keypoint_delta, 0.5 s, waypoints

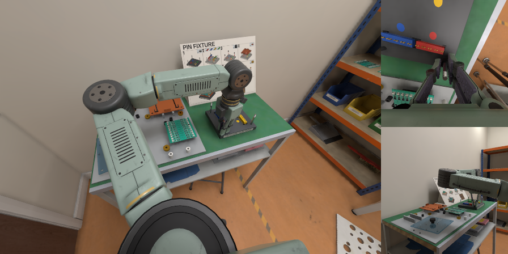R 139 459 402, 0 100 0, 52 0 -85, 15. Base. Camera 504, 0 74 67, 100 0 0

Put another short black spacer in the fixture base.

R487405503496500510506500493
